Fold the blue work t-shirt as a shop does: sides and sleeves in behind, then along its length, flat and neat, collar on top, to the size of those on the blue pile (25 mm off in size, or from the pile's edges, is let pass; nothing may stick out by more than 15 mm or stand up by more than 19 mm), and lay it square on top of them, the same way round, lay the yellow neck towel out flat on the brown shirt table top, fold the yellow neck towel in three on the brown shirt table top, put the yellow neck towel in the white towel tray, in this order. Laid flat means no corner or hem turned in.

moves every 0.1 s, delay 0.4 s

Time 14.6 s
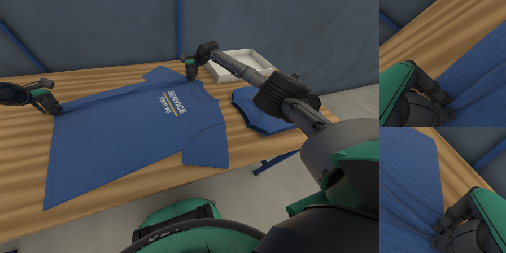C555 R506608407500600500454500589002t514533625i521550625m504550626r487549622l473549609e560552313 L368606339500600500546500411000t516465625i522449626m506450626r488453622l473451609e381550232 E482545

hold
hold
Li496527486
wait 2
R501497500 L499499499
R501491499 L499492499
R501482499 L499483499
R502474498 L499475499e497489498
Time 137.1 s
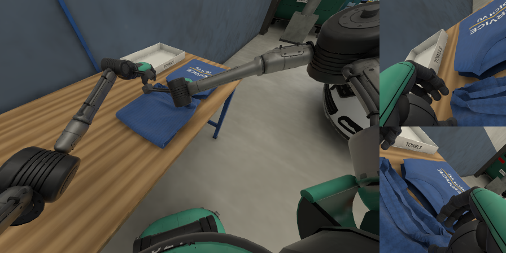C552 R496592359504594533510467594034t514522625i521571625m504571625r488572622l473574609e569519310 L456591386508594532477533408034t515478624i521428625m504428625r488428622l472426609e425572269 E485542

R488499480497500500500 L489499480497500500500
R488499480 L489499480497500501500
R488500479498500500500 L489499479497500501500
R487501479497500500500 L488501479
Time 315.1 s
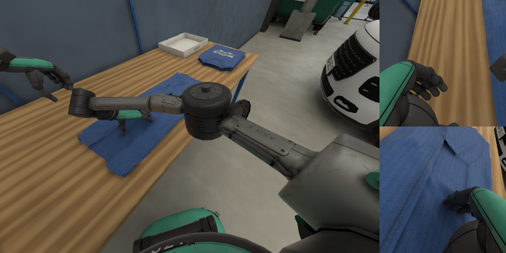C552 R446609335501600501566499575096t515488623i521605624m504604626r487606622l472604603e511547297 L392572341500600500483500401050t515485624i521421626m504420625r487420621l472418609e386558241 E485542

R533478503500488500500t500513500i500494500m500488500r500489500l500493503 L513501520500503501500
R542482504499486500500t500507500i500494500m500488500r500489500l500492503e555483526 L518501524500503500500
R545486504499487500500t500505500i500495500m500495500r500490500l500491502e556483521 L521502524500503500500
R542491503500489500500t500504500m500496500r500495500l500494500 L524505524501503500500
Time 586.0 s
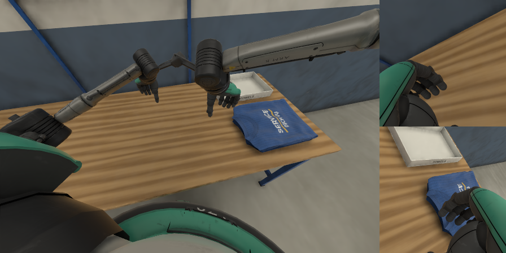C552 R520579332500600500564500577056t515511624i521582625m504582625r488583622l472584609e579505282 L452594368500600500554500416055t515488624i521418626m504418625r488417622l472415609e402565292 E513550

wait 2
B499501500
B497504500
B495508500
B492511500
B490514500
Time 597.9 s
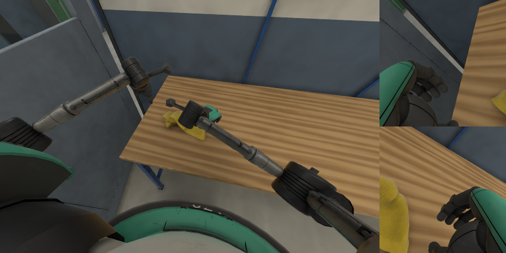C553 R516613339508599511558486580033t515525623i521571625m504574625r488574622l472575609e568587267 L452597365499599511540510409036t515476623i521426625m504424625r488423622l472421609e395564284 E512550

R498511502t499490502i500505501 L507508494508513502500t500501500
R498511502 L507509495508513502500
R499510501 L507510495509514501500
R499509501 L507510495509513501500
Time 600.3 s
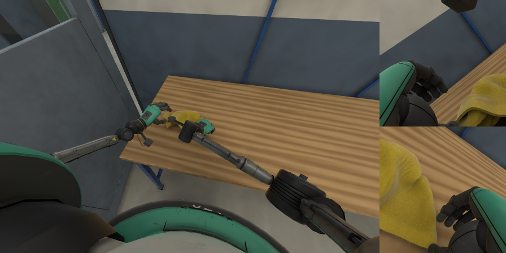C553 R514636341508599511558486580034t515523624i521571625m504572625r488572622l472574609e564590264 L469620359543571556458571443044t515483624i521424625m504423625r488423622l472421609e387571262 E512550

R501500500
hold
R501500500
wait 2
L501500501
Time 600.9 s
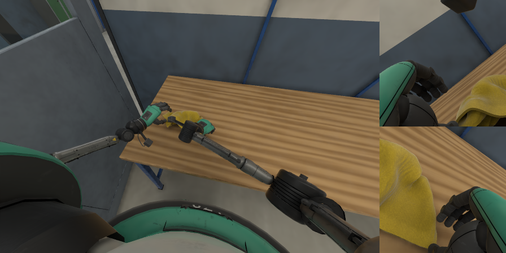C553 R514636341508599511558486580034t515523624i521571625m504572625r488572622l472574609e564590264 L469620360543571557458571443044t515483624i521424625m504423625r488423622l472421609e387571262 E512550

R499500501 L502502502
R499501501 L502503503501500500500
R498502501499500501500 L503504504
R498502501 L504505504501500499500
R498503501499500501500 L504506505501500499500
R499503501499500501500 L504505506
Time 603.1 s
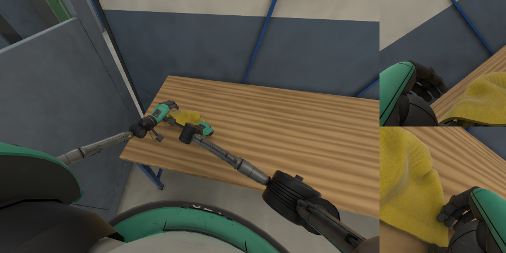C553 R513643342506599509558489581034t515523624i521571625m504572625r488572622l472574609e562591263 L477625370544568559459573445044t515483624i521424625m504423625r488423622l472421609e396579270 E512550

hold
R501503500t501498500 L500500500
hold
Rt501498501
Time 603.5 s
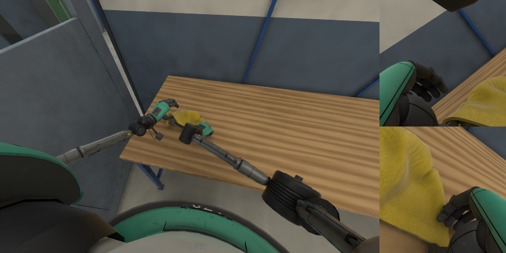C553 R513644342506599509558489581033t515523624i521571625m504572625r488572622l472574609e562591263 L478623371544568559459573445044t515483624i521424625m504423625r488423622l472421609e396579270 E512550

Rt501498501
hold
R501504500t501497501
R501506500
hold
Rt502497501
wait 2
R501505499
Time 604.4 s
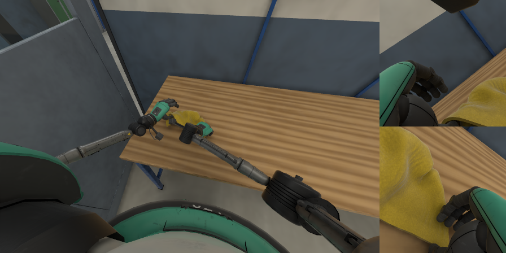C552 R513643342506599509558490581033t514523624i521571625m504572625r488572622l472574609e562591264 L478623371544568559459573445044t515483624i521424625m504423625r488423622l472421609e396579270 E512550

R501503499
Rt502496500
R500503500
Rt502496500
Rt502496501
Rt501499501i500498500m500497500r500497500l500496500 Lt500497500i500502500m500502500r500503500l500502500
R501503501t500503500i500496500m500495500r500495500l500494500 Lt500495500i500504500m500505500r500505500l500504500
R501503502501500499500t500504500i500496500r500495500 L499501500i500504500r500505500l500504500
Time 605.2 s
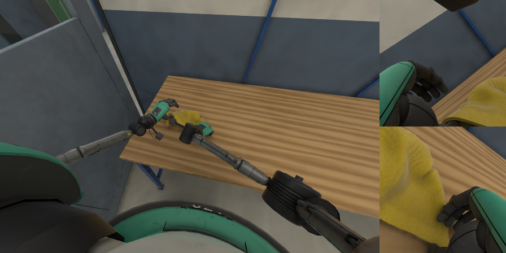C552 R513643342506599509558490581034t515523624i521571625m504572625r488572622l472574609e562591263 L478623371544568559459573445044t515483624i521424625m504423625r488423622l472421609e396579270 E512550

R502503502502500498500t500505500i500496500m500495500r500495500l501495500 Lt500496500i500504500m500505500r500505500l500504500
R503503502503500498500i500496500m500495500r500495500l501495500 L500502500t500496500i500504500m500505500r500505500l500505500
R504503503503501498500t501505500i500496500m500495500r500495500l500495500 L500502499i500504500m500505500r500505500l500505500
R504504503503501497500t501505500i500496500m500495500r500495500l500496500 Lt500496500i500504500m500505500r500505500l500505500
R503504503503500496500t501506500i500496500m500495500r500495500l500496500 L499501499t500496500i500504500m500505500r500505500l500505500
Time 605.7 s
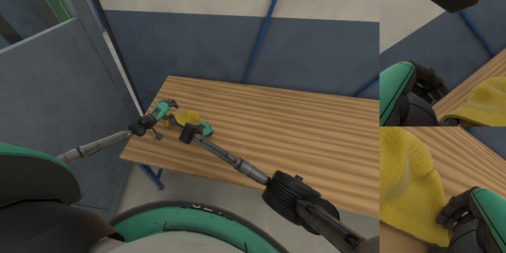C552 R513643343507599510558488581028t514524624i521567625m504567625r488566622l472568609e562591264 L477623370544568559459573445035t515478624i521428625m504428625r488428622l472426609e396578270 E512550

R503504502504500496500t501506500i500496500m500495500r500495500l500495500 L499502499t500496500i500504500m500505500r500505500l500505500
R504504503504500497500t500506500i500495500m500495500r500495500 L499503499t500496500i500504500m500505500r500506500l500505500
R504504503503500497500t500506500i500495500m500495500r500495500l500495500 L499503499t500496500i500504500m500505500r500506500l500506500
R504504502503500497500t500506500i500495500m500495500r500495500l500495500 L498503499t500496500i500504500m500505500r500506500l500506500
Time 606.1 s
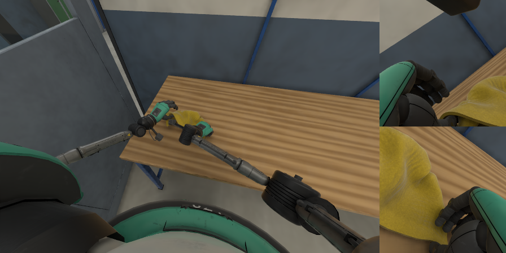C552 R514643344510599514558483580019t515527625i521562625m504561625r488560622l472562609e561591264 L477624370544568559459573445025t515474624i521433625m504435625r488435622l472432609e396578270 E512550

Rt500505500i500495500m500495500r500495500l500495500 L498503499t500496500i500504500m500505500r500506500l500506500
Rt500505500i500495500m500494500r500495500l500495500 L499502499t500496500i500504500m500505500r500506500l500506500
Rt500505500i500495500m500494500r500495500l500495500 L500502499t500495500i500504500m500505500r500506500l500506500
Rt500506500i500494499m500494499r500496500l501496500 L500502499t500495500i500504500m500505500r500506500l500506500
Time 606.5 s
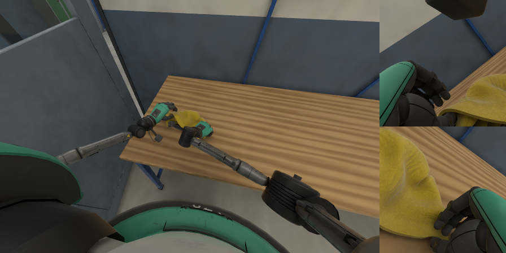C552 R514643345513597519557477579006t515535625i521556625m504555626r488554622l472556609e561591264 L476625369544568559459573445015t515469624i521438625m504441625r488442622l472439609e395578269 E512550

Rt500506500i500494499 Lt500495500i500504500m500505500r500506499l501506500
Rt500507500m500498499 Lt500495500i500505500m500505500l501505500
Rt500508499l500499500 Lt500495500i500505500m500505500
Rt501519492i498490496m500494497 Lt500493500i500505500m500505499
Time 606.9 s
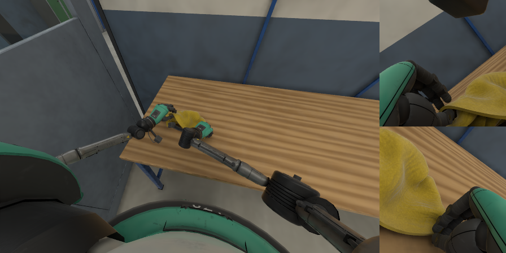C553 R515643345514597520557476579000t515539625i521551626m504550626r488548622l472550609e561591263 L476626368544568559459573445004t515464624i521443625m504447625r488449622l472446610e395578269 E512550

Rt504536483i497481491m501489494 Lt500492499i500506499
Rt507546473i496474486m502486492 Lt500496498i500507498
Rt508544474 Lt501486495i499508497m500506497
Rt508541475 Lt503470487i498516494m501510495
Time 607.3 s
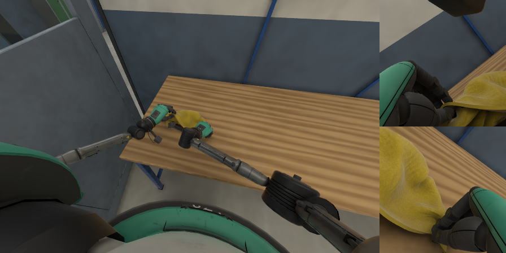C552 R515643345514597520557476579000t515542626i521550625m504549626r488547622l473549609e561591263 L476626368544568559459573445000t515463626i521446626m504450627r488453621l473451610e395578269 E512550

Ri496476487m503488493 Lt505455476i498522489m501513492
Lt506453473i498525487m502514492
Rt508536477
hold
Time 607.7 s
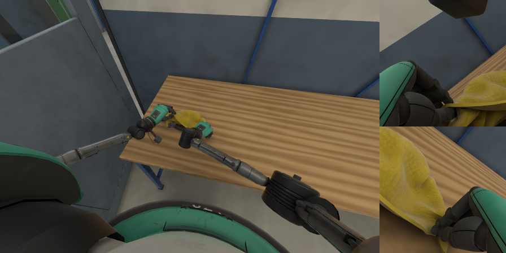C553 R515644345514597520557476579000t513551623i522548625m503547625r488547622l472549609e561591263 L476626368544568559459573445000t515463626i520448626m504451626r488453621l473451610e395578269 E512550

hold
hold
R500499499t507534479i496478488m503489494r500501500l500501500 L499497499
R500496499500501500500t505516491i498492496m501499498r499509501l498509502 L498494499
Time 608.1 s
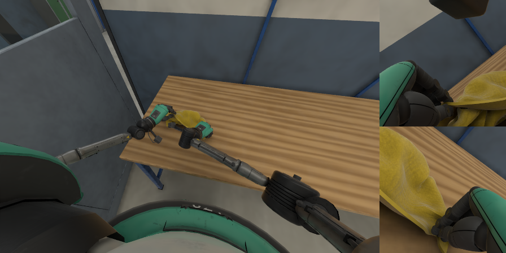C553 R515644345514597520557476579000t513551623i522548625m503547625r488547622l472549609e561591263 L476626368544568559459573445000t516459625i522447626m503452626r488453621l473451610e395578269 E512550

R500493499501501499500t503485501i501513501m500517501r498524503l498521502 L498491498
R500491499502500498500t502468502i501523500m500524501r498525500l500523500 L499488497e497499494
R498490497504500497500t502468503i500521501m500521501r501521499l501517499 L501486496e497501491
R497491493506500496500t501475502i499518500m502515500 L502485495e498503490
R496493490507500495500t500490500m502508500r501505499l501507499e501501500 L504485495e500507488
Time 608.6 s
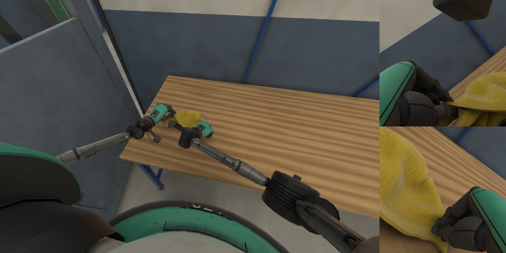C553 R515642344515597520557475578000t513551622i522552626m502550625r487556623l471558611e561591263 L475624368544568559459573445000t516459625i522447626m502452626r488453621l473451610e394577268 E512550

R496493490507500495500i499504499 L505485495e504511485
R495494490507500495500m500502500 L505485494e505511485
R496496490507500494500 L505484494e500503493
R496497491507500494500 L507484495e492489506
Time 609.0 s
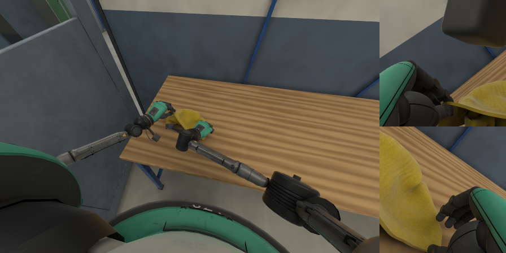C553 R514638342520594527555466576041t515519625i522575626m504574626r487577622l472575610e562591263 L476618366544568559459573445000t516459625i522447626m502452626r488453621l473451610e393578264 E512550

R496497491507500495500 L507485496e488480513
R496497492507500495500 L505486496e489480512
R497498493506500496500 L505488496e492485509
R498499494505500497500 L504491497e495490507
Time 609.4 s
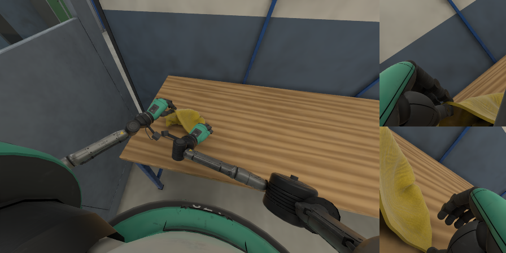C553 R512636339527589537552454572043t515518625i521576625m504576626r487577622l472579609e561592262 L479611364544568559459573445000t516459625i522447626m502452626r488453621l473451610e393579261 E512550

R499500496503500497500 L503494498e497493505
R500500498502500498500 Le498496502
hold
L500499500
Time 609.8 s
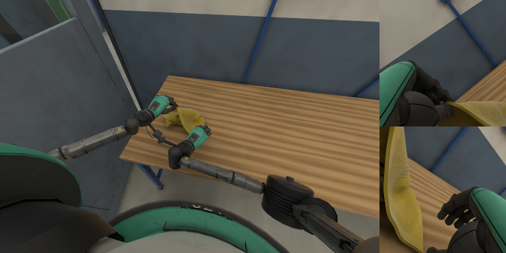C553 R511635336532583545549444567043t515518625i521576625m504576626r487577622l472579609e560593261 L481606362544568559459573445000t516459625i522447626m502452626r488453621l473451610e389572266 E512550

hold
hold
hold
hold
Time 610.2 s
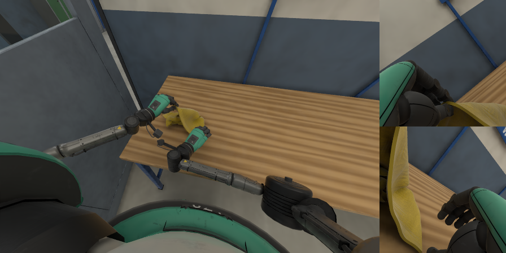C553 R511635335534582547548442566043t515518625i521576625m504576626r487577622l472579609e559593261 L481606362544568559459573445000t516459625i522447626m503452626r488453621l473451610e389571266 E512550

hold
L501500499
hold
L501499500
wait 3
R497500501499499500500
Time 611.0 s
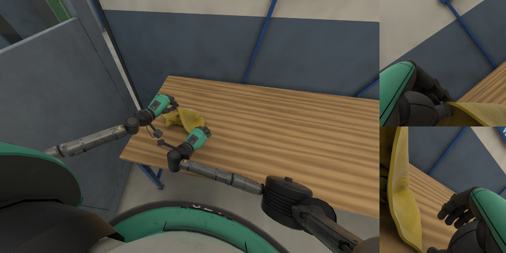C553 R511635335534582547548442566043t515518625i521576625m504576626r487577622l472579609e559593261 L481606362544568559459573445000t516459625i522447626m502452626r488453621l473451610e389571266 E512550

R493500502499498501500
R491500503499497501500
R489501504498496501500
R489502505498495502500
R490503506498495502500
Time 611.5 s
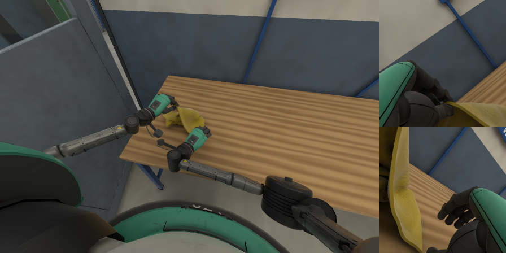C553 R510635336533582546547443567043t515518625i521576625m504576626r487577622l472579609e559593262 L482605362544568559459573445000t516459625i522447626m503452626r488453621l473451610e389571267 E512550

R493504507497495501500
R494504507497495502500
R496504507497495502500
R499505507498496502500
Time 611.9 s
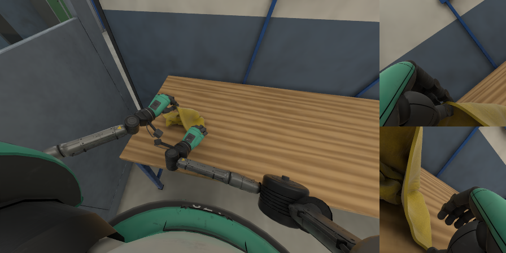C553 R506636337529584546544446571043t515518625i521576625m504576626r487577622l472579609e557592262 L482605362544568559459573445000t516459625i522447626m503452626r488453621l473451610e389571267 E512550

R502506508497498502500
R504507509496499502500
R505505509496499502500
R506503509497500502500
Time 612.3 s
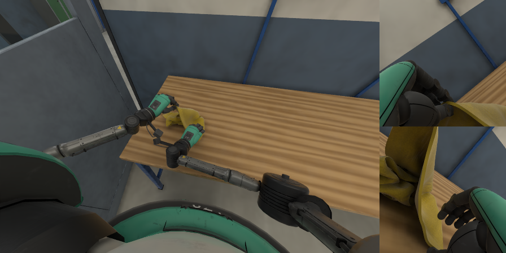C553 R503638341524587544540450577043t515518625i521576625m504576626r487577622l472579609e558592263 L482605362544568559459573445000t516459625i522447626m503452626r488453621l473451610e389571267 E512550

R505502510497500502500
R504501509497500501500
R504500507498500501500
R503500505499500501500t500499500
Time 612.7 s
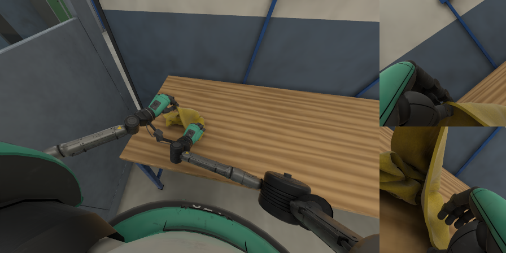C553 R505641344520589540540455580043t515518625i521576625m504576626r487577622l472579609e559591264 L482605362544568559459573445000t516459625i522447626m503452626r488453621l473451610e389571267 E512550

R502500503
hold
hold
hold
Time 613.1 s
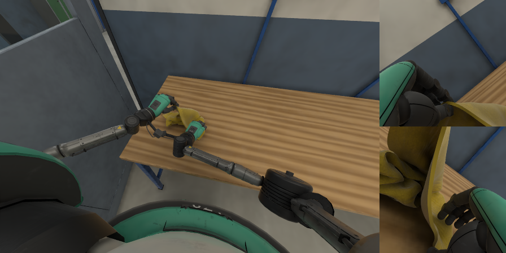C553 R506641348519591537541459581043t515518625i521576625m504576626r487577622l472579609e559590265 L482605362544568559459573445000t516459625i522447626m503452626r488453621l473451610e389571267 E512550

Rt500505500i500495500m500494500r500495500l500495500
hold
Rt500505500m500494500r500495500l500495500
Rt500505500i500495500m500494500r500495500l500495500
Rt500504500m500494500r500495500l500495500
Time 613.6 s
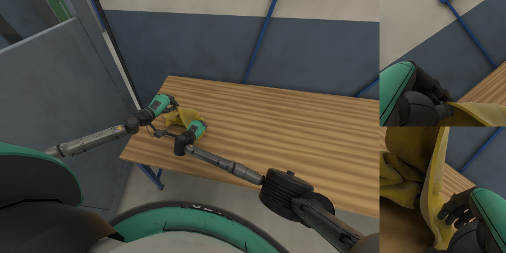C553 R507641348518591536541459581042t515518624i521575625m504575626r487576622l472578609e559590265 L482605362544568559459573445000t516459625i522447626m503452626r488453621l473451610e389571267 E512550

Rt500504500i500495500m500494500r500495500l500495500
Rt500505500i500495500m500494500r500495500l500495500
Rt500505500i500495500m500494500r500495500l500495500
Rt500505500i500495500m500494500r500495500l500495500
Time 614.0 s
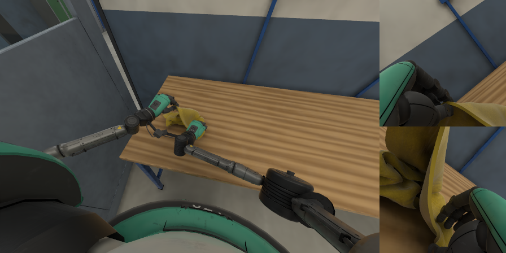C553 R507641348518591536541459581028t515524625i521569625m504566626r487569622l472571609e559590265 L482605362544568559459573445000t516459625i522447626m503452626r488453621l473451610e389571267 E512550

Rt500505500i500495500m500494500r500495500l500495500
Rt500505500i500495500m500494499r500495500l500495500
Rt500505500i500495500m500494499r500495500l500495500
Rt500506500i500495500m500494500r500494500l500495500
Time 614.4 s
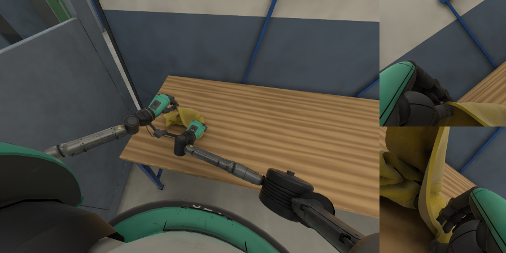C553 R507641348518591536541459581017t515530625i521563625m504559626r487563622l472565609e559590265 L482605362544568559459573445000t516459625i522447626m502452626r488453621l473451610e389571267 E512550

Rt500507500i500494500m500495500r500494500l501495500
Rt500507500i500494500m500494500r500494500l501494500
Rt500509499i500493499r500494500l500494500
Rt500505498i500492498r500494500l500495500
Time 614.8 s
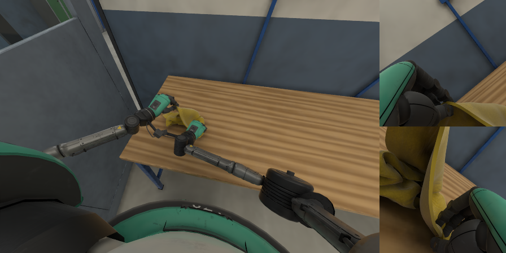C553 R507641348518591536541459581006t515534625i521558626m504552626r487557622l472558609e559590265 L482605362544568559459573445000t516459625i522447626m503452626r488453621l473451610e389571267 E512550

Rt501508498l500496500
Rt502524492i499489496m501491496
Rt505540482i498482492m502488493
Rt507550472i497476487m502484490
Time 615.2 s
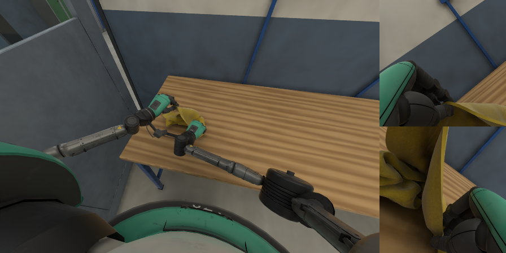C553 R507641348518591536541459581003t514534626i522554626m503551628r487549622l472551609e559590265 L482605362544568559459573445000t516459625i522447626m502452626r488453621l473451610e389571267 E512550

hold
hold
R500500499
R499501499t505546473
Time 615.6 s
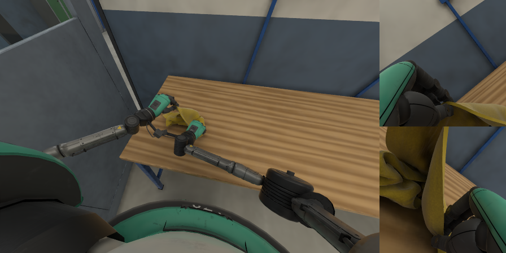C553 R507641348518591536541459581001t516536626i519552626m507552628r487547622l472549609e559590265 L482605362544568559459573445000t516459625i522447626m503452626r488453621l473451610e389571267 E512550

hold
R499501499
R500501499
R500501499
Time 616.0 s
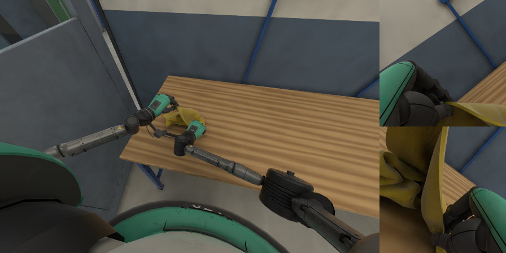C553 R507641348518591536541459581000t517538626i521552626m504552628r487547622l472549609e559590265 L482605362544568559459573445000t516459625i522447626m502452626r488453621l473451610e389571267 E512550

R500501499
hold
R500501499
hold
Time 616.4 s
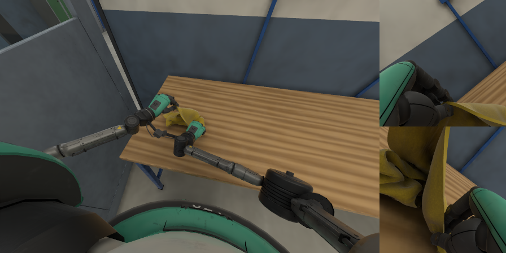C553 R506642348518591536541459581000t517538626i521552626m504552628r487547622l472549609e559590265 L482605362544568559459573445000t516459625i522447626m503452626r488453621l473451610e389571267 E512550

R500501499
R499501499
R499501499
R500501499
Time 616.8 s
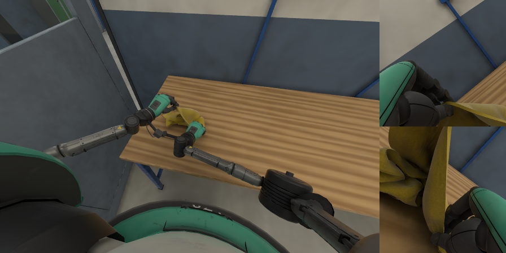C553 R506642347518591536541459581000t517538626i521552626m504552628r487547622l472549609e559591264 L482606362544568559459573445000t516459625i522447626m502452626r488453621l473451610e389571267 E512550

R500501499
hold
hold
hold
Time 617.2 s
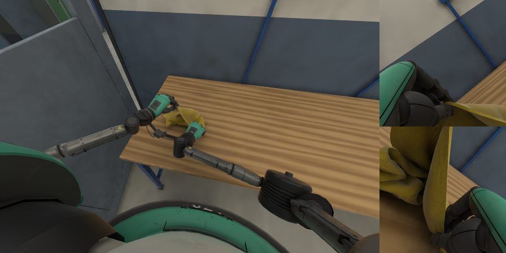C553 R506643347518591537541459581000t517538625i521552626m504552628r487547622l472549609e558591264 L482606362544568559459573445000t516459625i522447626m502452626r488453621l473451610e389571267 E512550

R504494499500499500500e508497503 L499497500
R509487499501498499500 L499493501
R515478500503497499500 L500489501500501500500
R519472500504497498500 L500486501
R522466500504496498500 L499482501500501500500
